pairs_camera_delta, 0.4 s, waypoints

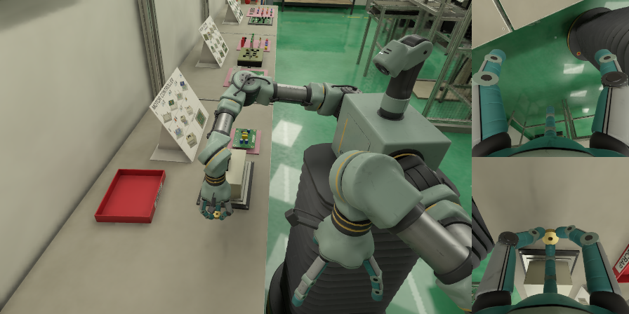R -61 185 977, -1 79 61, -82 -36 45, 20, tips 0 -18 146, 16 9 146, -16 9 145. L 176 220 559, -1 79 61, -7 -61 79, 142, tips 0 82 147, 71 -41 147, -71 -41 147. Base. Camera 823, 1 -79 -61

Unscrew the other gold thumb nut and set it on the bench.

R: position x=-4 y=+54 z=+9 rotation rx=-0.3 ry=+14.5 rz=+11.2 grip=-15 thumb thumb_x=+0 thumb_y=+15 thumb_z=-8 index index_x=-18 index_y=-13 index_z=-12 middle middle_x=+17 middle_y=-10 middle_z=-10 | L: position x=+0 y=+0 z=+0 rotation rx=+0.0 ry=+0.0 rz=+0.0 | base forward=+0 left=+0 turn_left=+0.0
